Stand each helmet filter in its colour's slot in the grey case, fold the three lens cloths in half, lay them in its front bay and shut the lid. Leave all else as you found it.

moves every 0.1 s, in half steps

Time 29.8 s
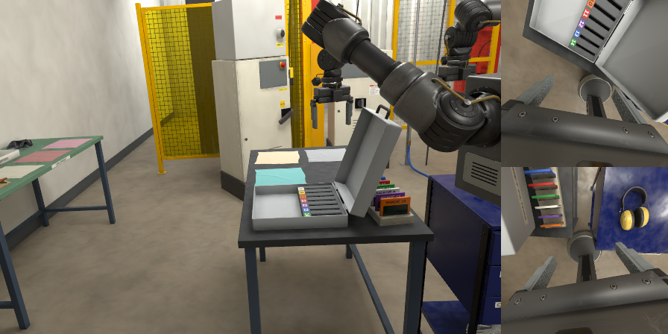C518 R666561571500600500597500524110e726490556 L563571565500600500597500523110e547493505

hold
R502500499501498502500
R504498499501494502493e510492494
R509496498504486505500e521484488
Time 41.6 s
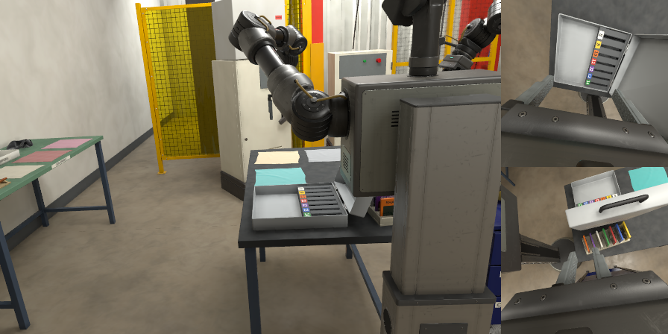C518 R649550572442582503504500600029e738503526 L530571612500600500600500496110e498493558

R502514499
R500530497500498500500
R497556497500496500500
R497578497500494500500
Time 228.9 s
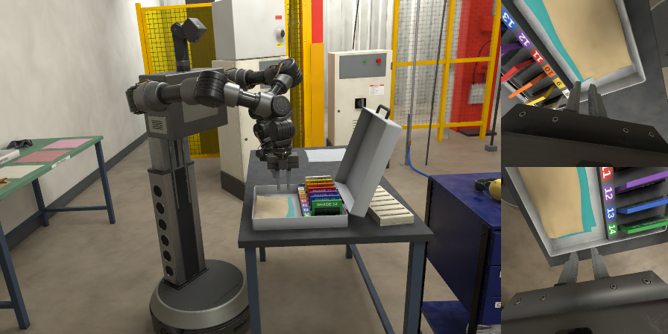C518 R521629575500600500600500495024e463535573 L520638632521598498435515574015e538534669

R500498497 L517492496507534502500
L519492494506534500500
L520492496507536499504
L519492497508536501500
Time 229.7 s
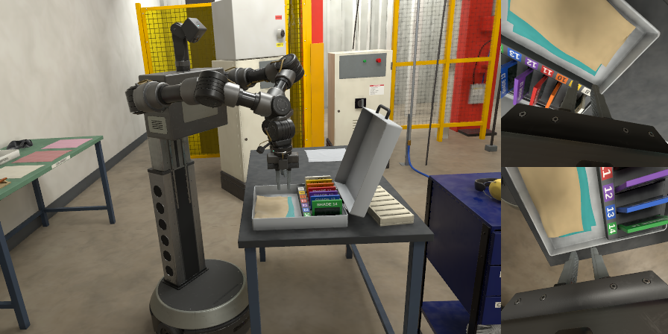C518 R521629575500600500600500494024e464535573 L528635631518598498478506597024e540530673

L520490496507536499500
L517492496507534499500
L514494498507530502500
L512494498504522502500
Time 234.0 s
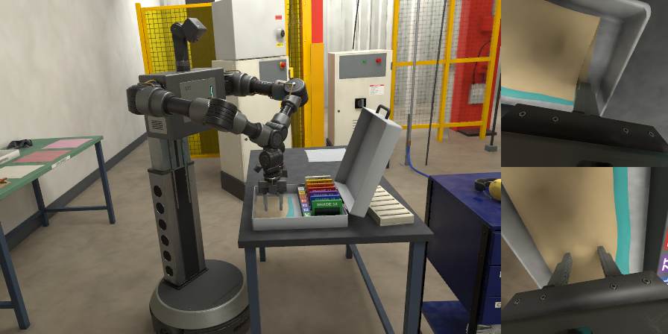C518 R512663606500600500600500494048e469559581 L521664643507600500506500600000e546557680

R498502501 L501502502
R498502501 L503502500
R500502503 L506502500
L508502501
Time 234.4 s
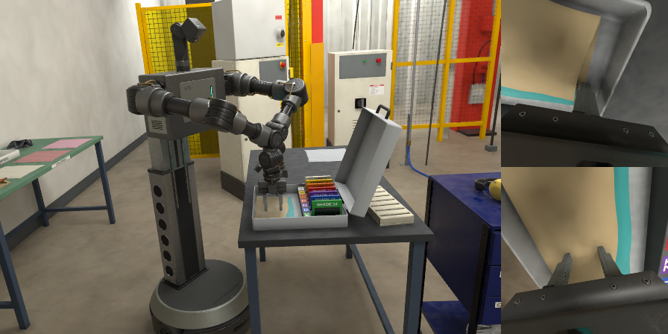C518 R512663606500600500600500494048e469559581 L522664643507600500506500600000e547557680

L510502499
R500500503 L510502499
R501500504 L510502499
L511502501
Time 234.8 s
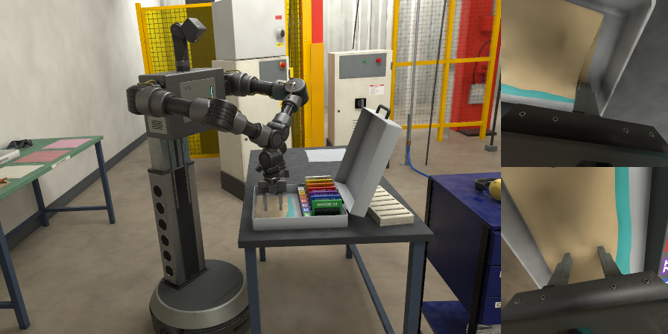C518 R512663607500600500600500494048e469559581 L523664643507600500506500600000e547557681

L511502501
R500502503 L510502499
L507502499
hold
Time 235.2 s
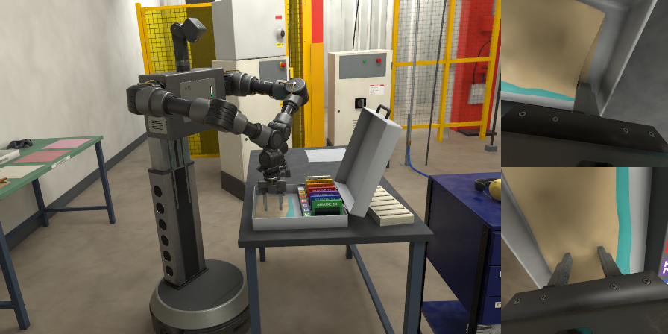C518 R512663607500600500600500494048e469559581 L524664643507600500506500600000e547556682

R501500502
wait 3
L503504500
L503504500500500503500
L503504500500500506500
L503504500501500507500
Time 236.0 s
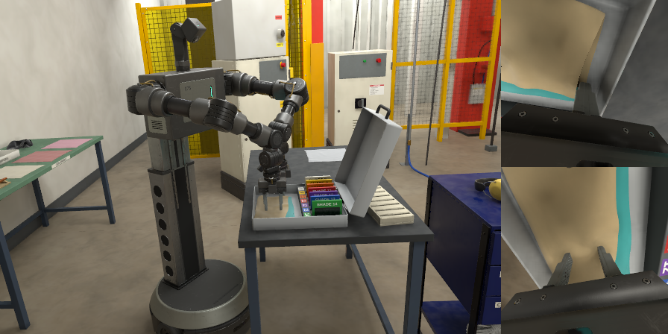C518 R512663607500600500600500494048e469559581 L524664643505600500506500600000e548557683

L506504500501500507500
R500500500 L506504500501498507500
L508504501500498506500
R501500502 L508504501500500503500
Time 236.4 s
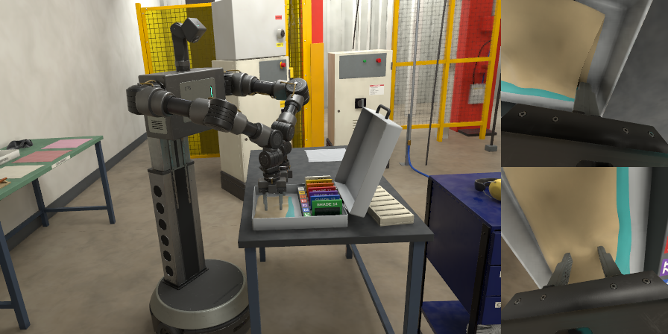C518 R512663607500600500600500494048e469559581 L525664643499600500505500600000e549557685

L511504501
R500500503 L513504500
R500500503 L513504500
L513504500
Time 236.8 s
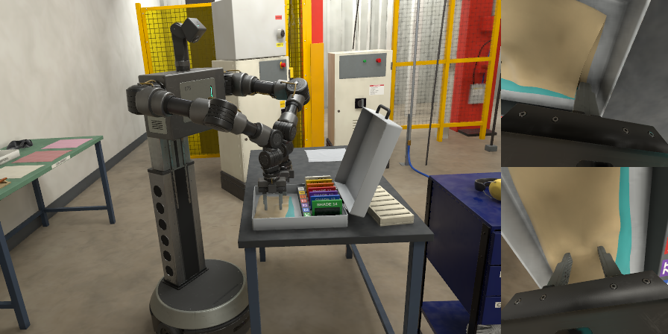C518 R512663608500600500600500494048e469559582 L526664643499600500506500600000e549557685

R501502502 L514504501
R500502503 L514504501
L513504500
R500500503 L513504500
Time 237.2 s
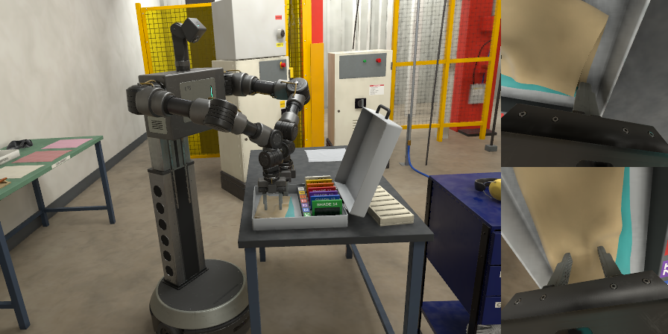C518 R512663608500600500600500494048e469559582 L528664643499600500506500600000e550557686

R501500502 L511504501
R501500502 L511504501
R501500502
L508504501
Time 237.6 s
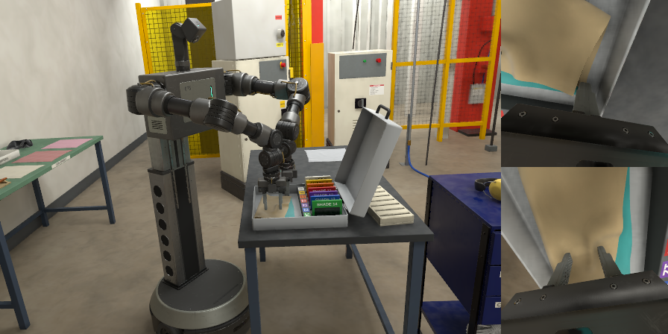C518 R512663609500600500600500494048e469559582 L530664643499600500506500600000e550556686

hold
hold
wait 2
R500498500
R500494500
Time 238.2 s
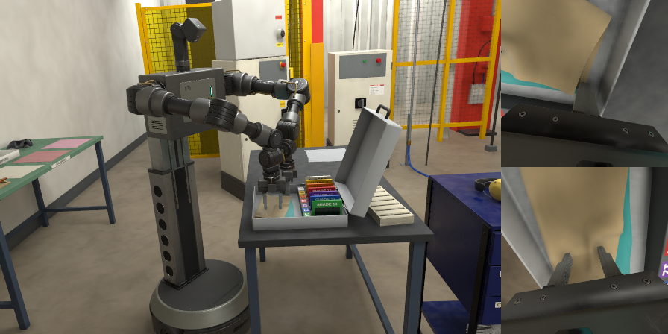C518 R512663609500600500600500494048e469559582 L530664643499600500506500600000e550556687

R501488502503500500500
R501484502503500500495
R501484507508500501500
R499486514516500500483
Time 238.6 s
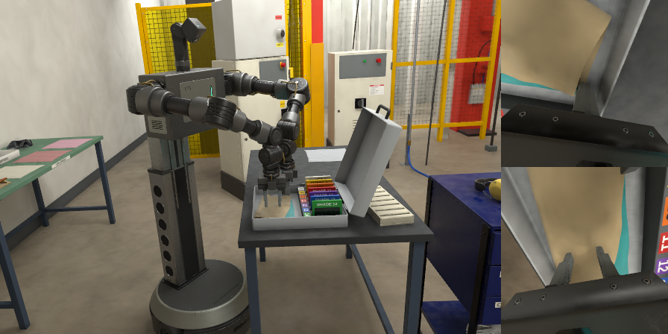C518 R512660610500600504600500494036e469557580 L530664643499600500506500600000e550556687

R500490521523500499500
R498496528527500498488
R497498534533500498500
R497500534536500499489
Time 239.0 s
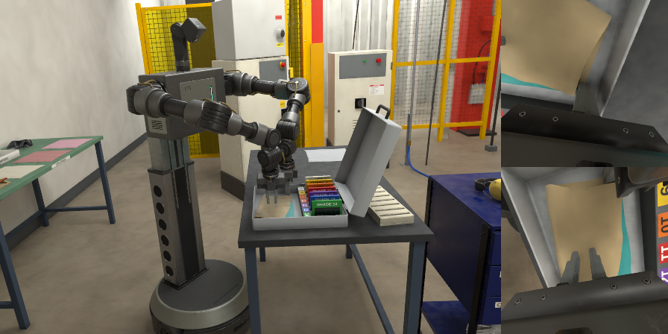C518 R511659616501597523600500494012e464559574 L530664643499600500506500600000e550556687

R497500531534500497500
R497500531533500498493
R498502525527500498500
R498506520521500497500
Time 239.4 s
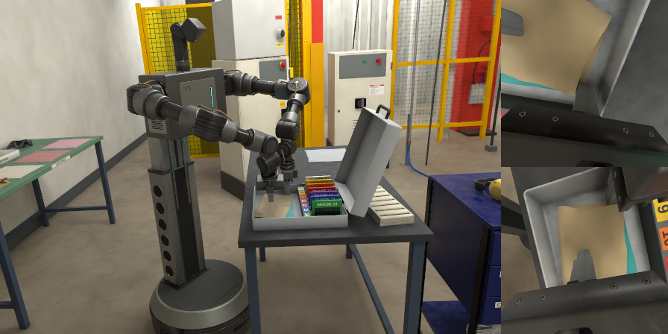C518 R511659621503590543600500494000e460565569 L530664643499600500506500600000e550556687

R500510513514500498500
R500512506
R501514502e501504504
R501514502e505500506
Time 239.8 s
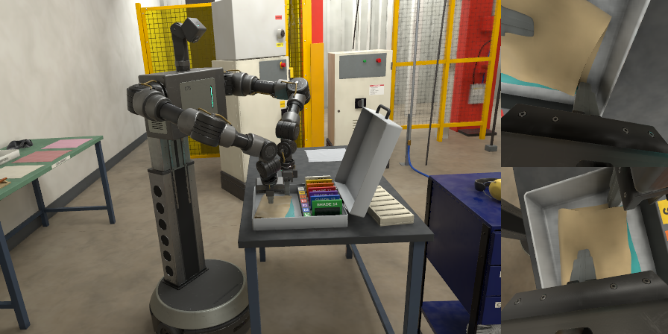C518 R511661623503588547600500495000e458568569 L530664643499600500506500600000e550556687

R501510502e504502505
R500506500
hold
R500502497
hold
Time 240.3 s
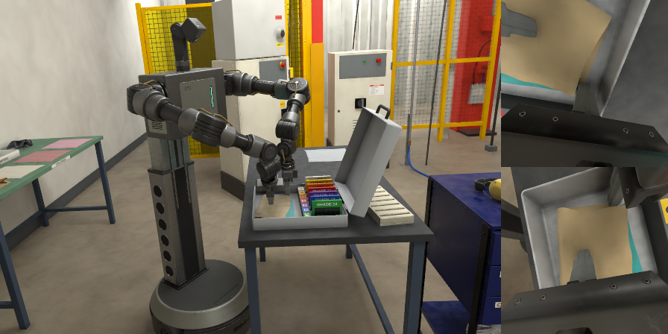C518 R511662623503588547600500495000e459568570 L530664643499600500506500600000e550556687

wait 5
R500502500
R498504501
R497504503
R494504502
R490504503
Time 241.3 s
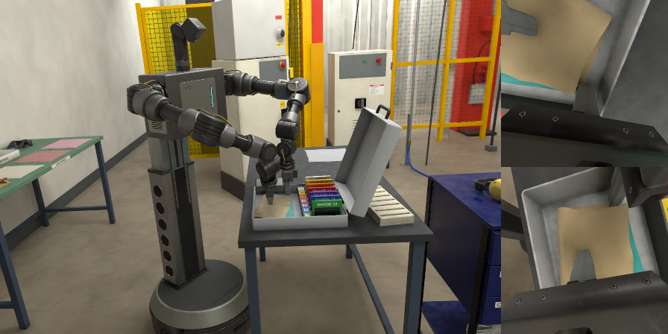C518 R510663623503588547600499494000e458569569 L530664643499600500506500600000e550556687

R488504505
R490504506
R490504506
R490504506
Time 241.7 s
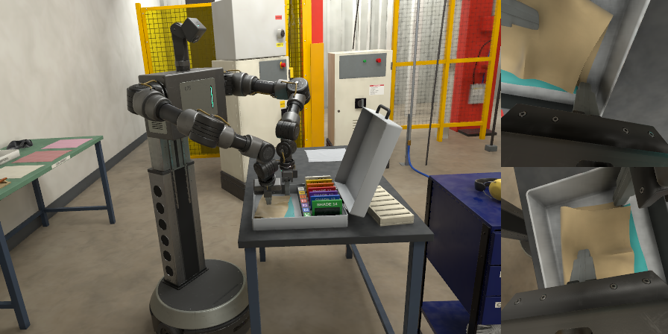C518 R508663624503588547600499494000e457569568 L530664643499600500506500600000e550556687

R490504506
R490504506
R490504506
R490504506
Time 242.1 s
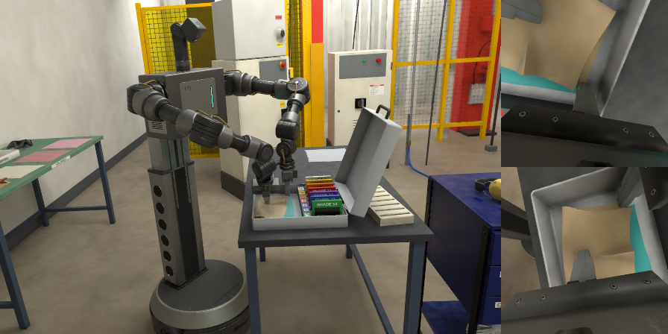C518 R506663624503588547600499494000e456569567 L530664643499600500506500600000e550556687

R491504505
R493504504
R494504502
R495504504
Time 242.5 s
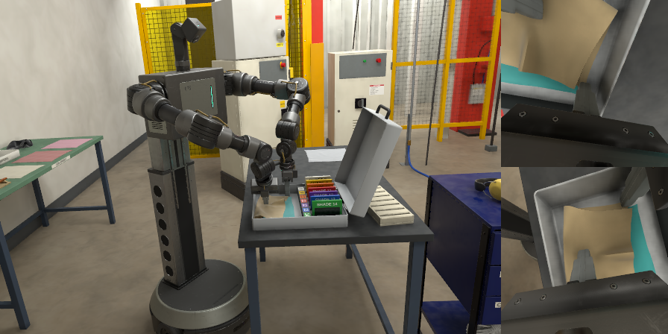C518 R505663625503588547600499494000e456569566 L530664643499600500506500600000e550556687

hold
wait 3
R498498501 L503500500
R499494498 L503496500
R499484496 L503488500
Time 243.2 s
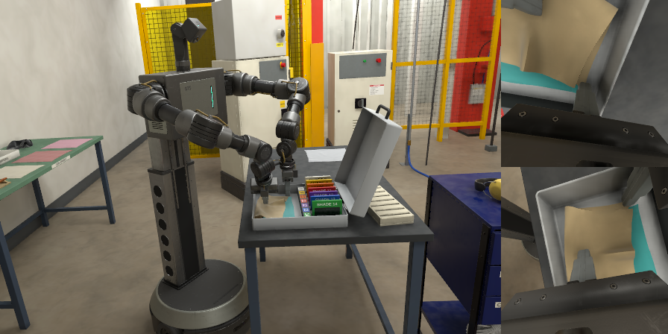C518 R505662625503588547600500494000e456569566 L530664643499600500506500600000e550556687

R499474490500500500510 L500480500
R501464483497502500506 L497474500
R502460475494504502510 L497470500500498500510
R506454461488506502500 L497464500500496500507
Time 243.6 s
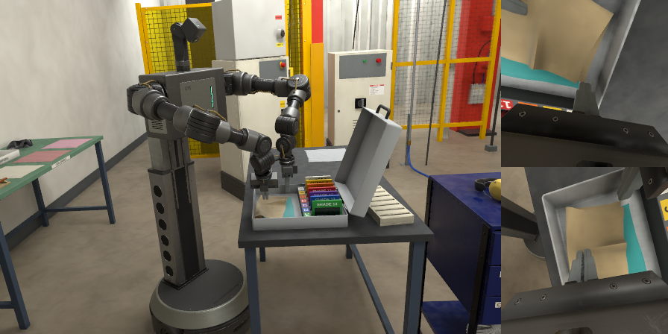C518 R505655620503590544600500492006e455564564 L530658643499600500505500600000e551553687

R508450448484506503515 L497460500500496500513
R509446440480510504500 L495454497500492500500
R509444437479510503509 L492448496501490502514e500458500
R511444436477512504500e504436499 L492442496501486502500
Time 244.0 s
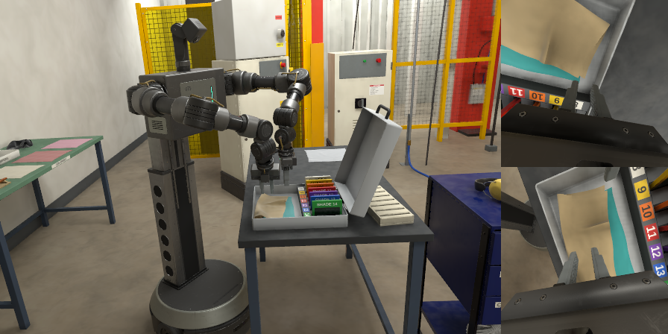C518 R507644608504595531599500486026e454553561 L529649642499600500499500600024e552546688

R510444434477512504506e504434502 L492440496500486500508
R512444437479510503500e504436505 L493444495500486500500
R507452444480508504503 L496456498500488500503
R508462457484508503500 L497466497500492500500
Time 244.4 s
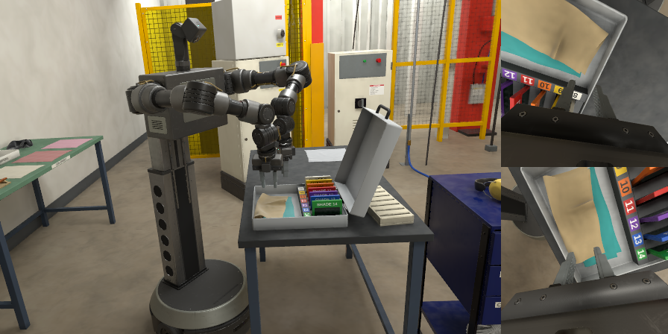C518 R509633596504598517598500479035e455541562 L528638642499600500490500599035e552538689

R505476472491506502500 L499478498500494500500
R503488485496502501500 L497488500
hold
hold
hold
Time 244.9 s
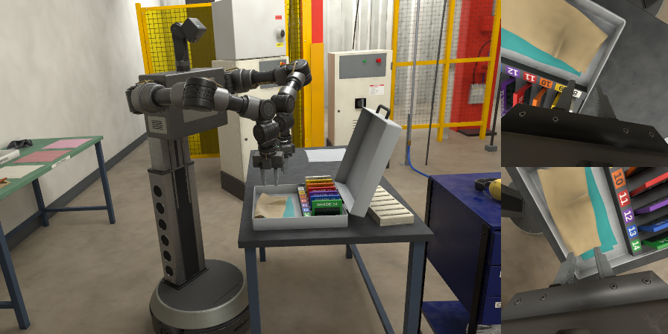C518 R510631593503599514597500477035e455538562 L528636641499600500488500599035e552536689

L499508496502502499497
L496516493502504499500
L494528490500508500500
L493540485500510500500
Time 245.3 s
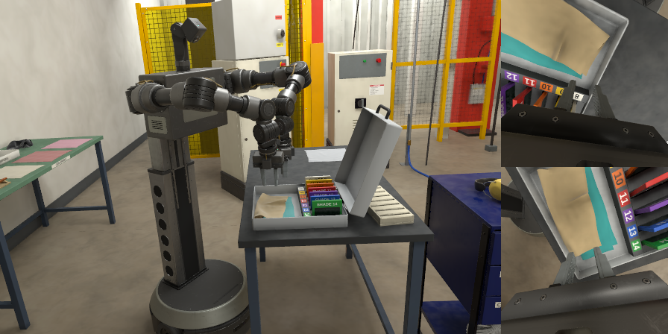C518 R510631593503599514597500477035e455538562 L527640640499600500492500600032e551538687

L490550482500512500481
L490552479499514498475
L490554479499514498500
L489554481500512497495
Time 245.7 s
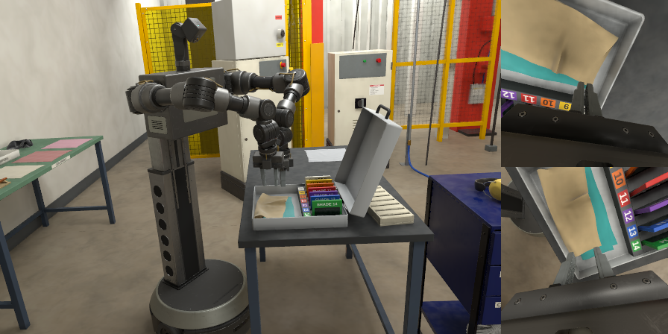C518 R510631593503599514597500477035e455538562 L525651636500600500501500600000e548546682

L491550484500510497500
L495544488499508498500
L498538494
L499530498
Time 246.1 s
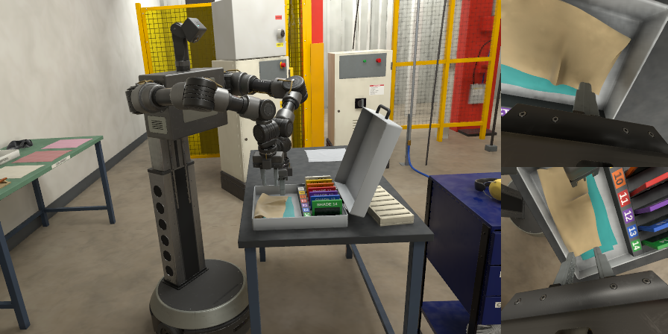C518 R510631593503599514597500477035e455538562 L524659634501600500505500600000e545553678

L498524501
L500518500
L499514498
L500510500
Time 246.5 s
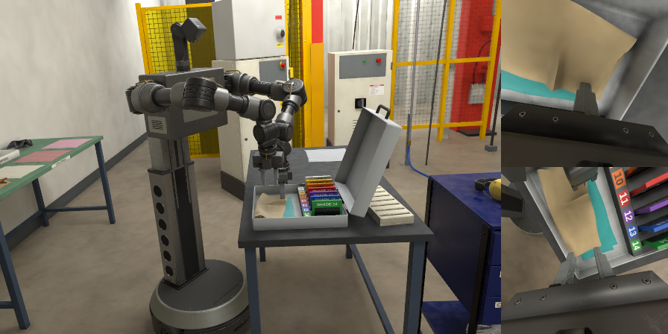C518 R510631593503599514597500477035e455538562 L524663634501600500505500600000e545557678

L498506501
L500502503
L500502506
L499502508
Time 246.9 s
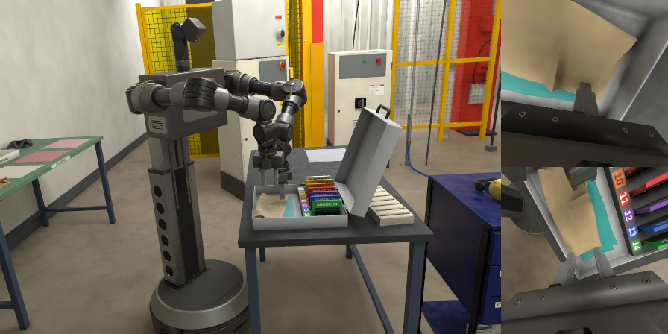C518 R510631593503599514597500477035e455538562 L524663634501600500505500600000e545557678

L496502511
L498502513
L498502513
L498502513
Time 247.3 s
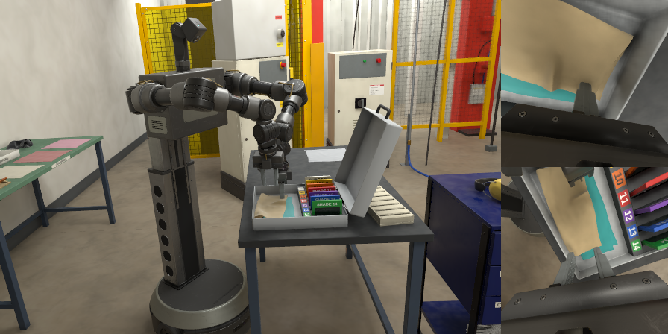C518 R510631593503599514597500477035e455538562 L523663636501600500505500600000e546557679

L498502513
L498502513e503496503
L498502513e503494503
L499502511
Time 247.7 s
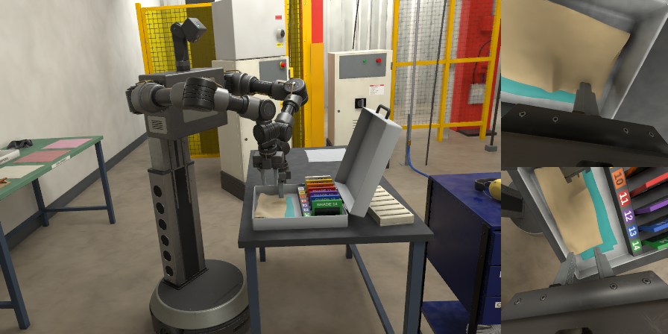C518 R510631593503599514597500477035e455538562 L523663638501600500505500600000e546556680

L499502508
L500502506
hold
hold
R498498501500502500500 L500498503
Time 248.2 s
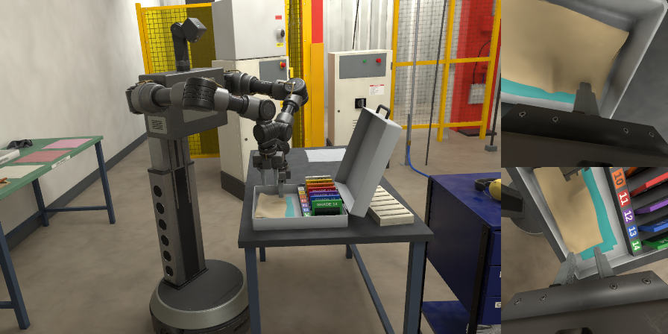C518 R510631593503599514597500477035e455538562 L523663639501600500505500600000e547556681

R497496503498504501500 L500492503
R495492504497506500500 L500482503
R493488504497508500500 L498474501500500500510
R490484503497512503500 L500466500500498500506
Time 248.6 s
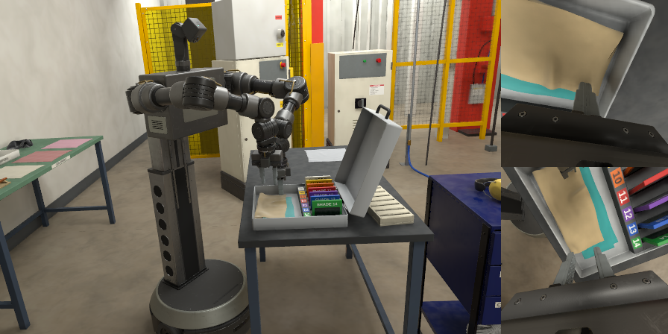C518 R509629594504599512596500472035e455537562 L523660639501600500505500600006e547554681

R488484505497514503500 L503458497500496500512
R490484506497514503500 L507450499500490500500
R490482506496512501500 L512444498500484500522
R490482506496512501500 L513438497500478500500
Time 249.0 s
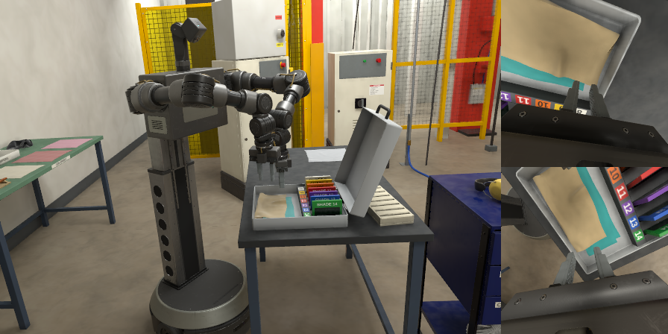C518 R507626595503600509593500464035e454535562 L524649639501600500497500600024e549547683

R488482505497514503500 L515434496503476500513
R488484505497514503500 L515434496503474500500e501450507
R488484505497514503500 L513438497500472500500
R487482506497512503500 L512444498500470500500
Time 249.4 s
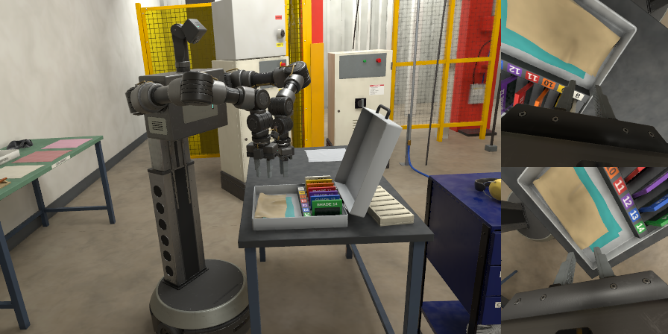C518 R504622596503600507589501454035e453533562 L527636638501600500478500598033e549538685

R490480506497512503500 L512450498500468500500
R490484506497514503500 L510454499500466500500
R488484505496514501500 L508458501500464500503
R488482505496514501500e501478504 L508458501500464500500
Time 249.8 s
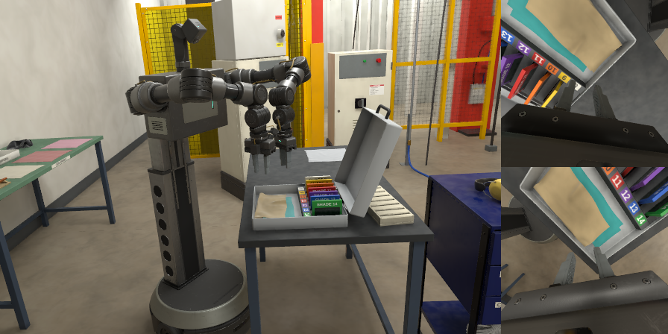C518 R502619597502600504584500446035e453531562 L529627638501600500455500589035e550533688

R488482505497512503500e501470507 L508458501501464502500
R490482506497512503500e501466510 L508458501501466502500
R487486506497512503500e499474508 L508460501500466500500e498466510
R491484505496512501500 L510460499500468500500e494456508
